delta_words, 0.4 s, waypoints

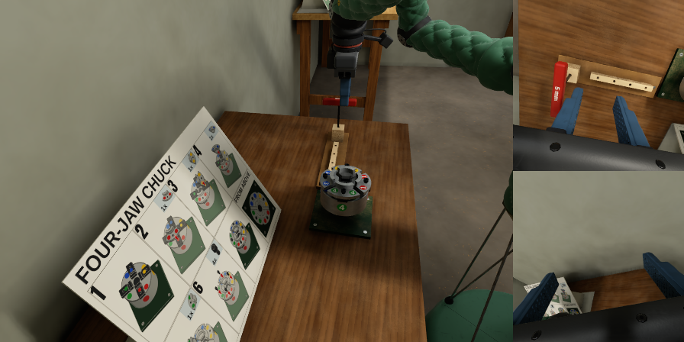R 175 109 997, -94 30 -15, -3 37 93, 110. L 191 422 826, 2 100 -2, -28 -1 -96, 40. Camera 1416, -5 61 79, 100 8 0

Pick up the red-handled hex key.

R right 1 up 1 near 1 tipaway 0 L left 1 down 4 away 59 tipaway 0
